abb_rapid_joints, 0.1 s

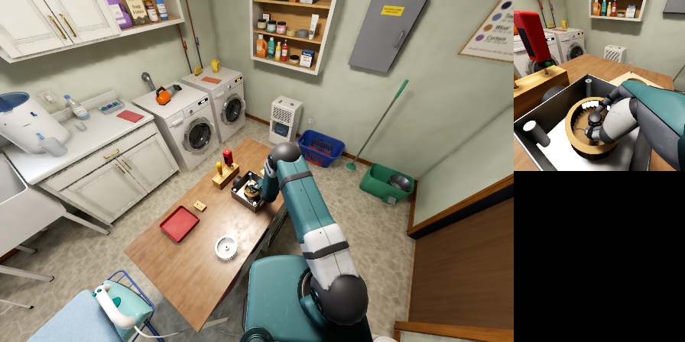R joints -21 67 105 -38 54, 589 237 75, 14 57 -81, 94 -34 -8, 20, tips 15 22 124, 15 71 125, 6 43 74. Torso joints 869. Base. Camera 16 178 955, 63 4 -78, 6 -100 0
MoveAbsJ [-20.5,67.3,104.5,-38.2,54.0], vmax, fine, tool0;
g_MoveTo 20.4;
Set_thumb [15.4,22.0,123.9];
Set_index [15.4,71.5,125.1];
Set_middle [6.3,43.4,73.6];
Set_torso [868.9];
Set_base [0.0,0.0,0.0];

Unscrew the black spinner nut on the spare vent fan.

MoveAbsJ [-20.4,70.0,105.8,-47.4,62.6], vmax, fine, tool0;
g_MoveTo 20.5;
Set_thumb [15.5,22.3,124.0];
Set_index [15.3,71.1,125.0];
Set_middle [6.3,43.5,74.5];
